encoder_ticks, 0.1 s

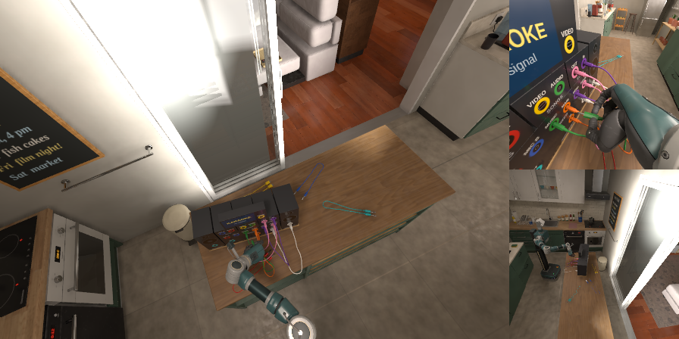R joints 95 41 -98 88 -134 86 -40, 704 -236 1045, 53 11 -84, 20 -98 0, 1, tips 18 34 107, 20 55 109, 6 45 63, -10 43 56, -22 42 51. Torso joints 707. Base. Camera 392 -361 2213, 54 4 -84, -15 -98 -14
3129,2512,930,3047,522,3028,1595,1,18,34,107,20,55,109,6,45,63,-10,43,56,-22,42,51,707,0,0,2048

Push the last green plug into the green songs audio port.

3138,2457,937,2939,541,3067,1599,0,18,42,103,21,48,104,6,45,63,-10,43,56,-22,42,51,707,0,0,2048
